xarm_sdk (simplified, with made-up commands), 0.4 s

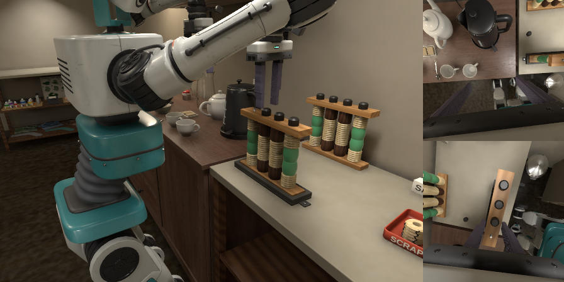R 420 -198 245, 0 0 -100, -100 0 0, 46. L 400 140 314, 0 0 -100, 0 -100 0, 128. Base. Camera -153 -771 443, 51 78 -37, 83 -56 -2
right.set_servo_cartesian([419.7, -197.8, 245.3, -179.8, 0.2, -90.2])
right.set_gripper_position(306)
left.set_servo_cartesian([399.7, 140.3, 313.8, 180.0, 0.0, 0.1])
left.set_gripper_position(850)
base.move(0.0, 0.0, 0.0)

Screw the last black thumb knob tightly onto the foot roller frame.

right.set_servo_cartesian([482.7, -166.5, 248.1, -179.9, -0.3, -62.3])
left.set_servo_cartesian([399.6, 140.6, 313.8, 180.0, 0.0, 0.1])
base.move(-0.2, 0.0, 0.0)
